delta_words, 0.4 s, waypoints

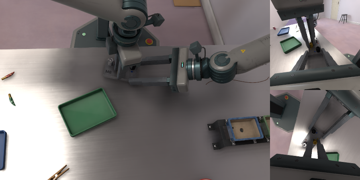R 41 639 375, 0 100 0, 32 0 -95, 18. L 90 654 385, -89 44 13, 14 0 99, 60. Camera 672, 12 89 44, 99 -14 0

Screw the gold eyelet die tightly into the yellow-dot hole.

R right 0 tipaway 0 open 15 L near 1 tipaway 0 close 10
